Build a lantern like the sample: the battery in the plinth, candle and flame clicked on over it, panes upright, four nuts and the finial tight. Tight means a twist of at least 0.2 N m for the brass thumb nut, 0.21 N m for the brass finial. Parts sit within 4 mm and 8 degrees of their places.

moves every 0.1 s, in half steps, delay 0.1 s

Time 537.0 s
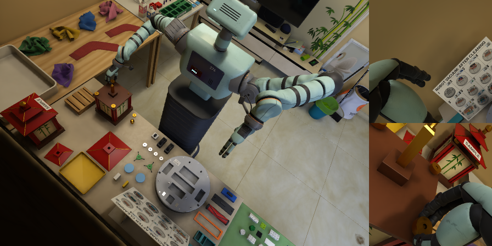C558 R448782476501600499413500451017t512524604i521554606m506553604e516726541 L580670331500600499561501579080t513510603i518411604m503410605e663623378

R500498496503598501500
R500498496503566501500
R500498496503526501500
hold
hold
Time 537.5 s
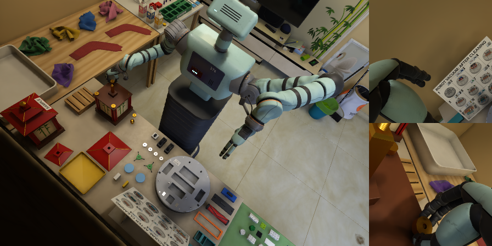C558 R448782476500600499400500509018t512523604i520553605m506553604e526742525 L580671330500600499561501579080t513510603i518411604m503410605e663623377

R501498497500494500500t503511497i499493498
R501498497500492500500t501505499i499497499m500499500
R500496496502492499500t500499500i500501500m500501500
R500496496502486499500t500499500
R499498498500454500500t500498500i500501500m500502500
